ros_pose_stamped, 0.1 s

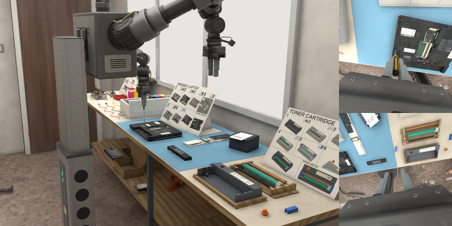R 449 -290 1242, 0 0 -100, 0 -100 0, 30. L 453 457 958, 0 0 -100, -11 -99 0, 14. Base. Camera -498 -1609 1457, 47 85 -24, 88 -48 0
right_pose: {position: {x: 0.4494, y: -0.2902, z: 1.2415}, orientation: {x: 1.000, y: -0.002, z: 0.000, w: 0.000}}
right_gripper: {position: 0.0299}
left_pose: {position: {x: 0.4528, y: 0.4568, z: 0.9579}, orientation: {x: 0.999, y: -0.054, z: 0.002, w: 0.001}}
left_gripper: {position: 0.0136}
base: {forward: 0.0000, left: 0.0000, turn_left: 0.000}

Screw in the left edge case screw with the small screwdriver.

right_pose: {position: {x: 0.4491, y: -0.2903, z: 1.2414}, orientation: {x: 1.000, y: -0.003, z: 0.001, w: 0.000}}
left_pose: {position: {x: 0.4525, y: 0.4560, z: 0.9577}, orientation: {x: 0.978, y: 0.207, z: 0.002, w: 0.001}}
left_gripper: {position: 0.0000}
